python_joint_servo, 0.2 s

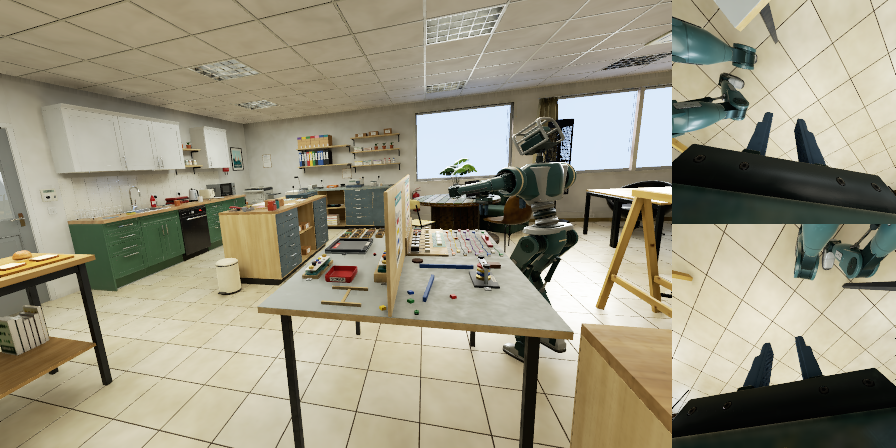R joints 82 65 -86 137 -94 90 58, 310 -220 112, 0 0 -100, -26 97 0, 32. L joints 76 38 -83 123 -100 95 -2, 350 109 93, 0 0 -100, 100 7 0, 32. Torso joints 413. Base. Camera -1352 1807 492, 93 -31 -19, -32 -94 -7
right.servo_j([1.439, 1.127, -1.500, 2.394, -1.647, 1.579, 1.007])
right.gripper.move(0.032)
left.servo_j([1.329, 0.665, -1.444, 2.153, -1.745, 1.655, -0.030])
left.gripper.move(0.032)
torso.move(0.413)
base.move(0.000, 0.000, 0.000)

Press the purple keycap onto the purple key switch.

right.servo_j([1.439, 1.125, -1.501, 2.392, -1.647, 1.580, 1.006])
left.servo_j([1.329, 0.666, -1.444, 2.151, -1.745, 1.654, -0.032])
base.move(-0.051, 0.029, -0.043)
